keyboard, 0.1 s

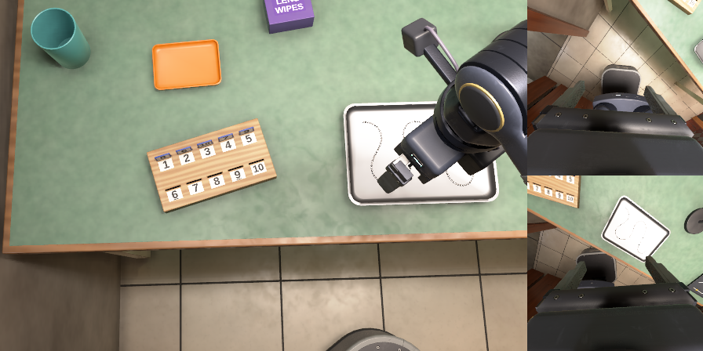R 190 598 146, 0 100 0, 79 0 61, 110. L -63 566 -138, 0 100 0, 79 0 61, 110. Camera 843, 0 98 19, 100 0 0

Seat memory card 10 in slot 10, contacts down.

R> r9 L> r9
